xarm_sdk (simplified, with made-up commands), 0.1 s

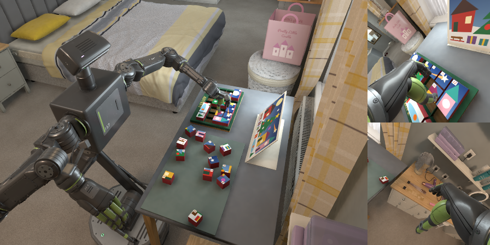R 352 -409 1177, 0 -1 -100, 100 0 0, 96, tips 15 -12 123, 21 106 124, 4 106 125, -13 107 122, -28 104 102. L 463 529 859, 1 1 -100, -41 -91 -1, 54, tips 15 -12 124, 23 -82 126, 6 -82 126, -10 -40 66, -21 -39 60. Base. Camera 739 -706 1909, -29 67 -68, 93 36 -4
right.set_servo_cartesian([351.5, -409.2, 1176.8, 179.8, 0.3, 90.0])
right.set_gripper_position(850)
right.move_thumb(15.0, -12.0, 123.1)
right.move_index(21.1, 105.6, 124.2)
right.move_middle(4.0, 106.3, 125.3)
right.move_ring(-12.5, 106.7, 121.6)
right.move_little(-28.1, 104.4, 102.2)
left.set_servo_cartesian([463.3, 529.3, 859.0, -179.3, -0.5, -24.0])
left.set_gripper_position(482)
left.move_thumb(14.6, -12.1, 124.4)
left.move_index(23.5, -81.5, 125.9)
left.move_middle(5.9, -81.5, 125.5)
left.move_ring(-9.8, -40.3, 65.7)
left.move_little(-21.3, -39.3, 59.8)
base.move(0.0, 0.0, 0.0)

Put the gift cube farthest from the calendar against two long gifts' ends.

right.set_servo_cartesian([351.5, -409.2, 1176.9, 179.8, 0.3, 90.0])
right.move_thumb(14.9, -12.0, 123.1)
left.set_servo_cartesian([470.5, 462.1, 859.1, -180.0, -0.2, -32.5])
left.set_gripper_position(484)
left.move_thumb(14.7, -11.9, 124.4)
left.move_index(23.4, -81.7, 125.9)
left.move_middle(5.9, -81.7, 125.5)
left.move_ring(-9.8, -40.5, 65.7)
left.move_little(-21.1, -39.3, 59.8)
base.move(0.0, 0.2, 0.0)
